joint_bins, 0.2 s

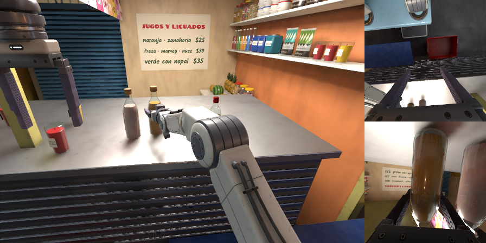R joints -17 47 67 1 -16 -1, 1033 42 120, 95 28 -14, -29 96 0, 65. L joints 4 1 64 0 114 -4, 575 204 278, 0 0 -100, 0 100 0, 80. Torso joints 876. Camera 253 -9 416, 90 -9 -42, -10 -99 0

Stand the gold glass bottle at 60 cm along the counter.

128 126 125 128 133 128 174 128 128 128 128 128 128 255 128
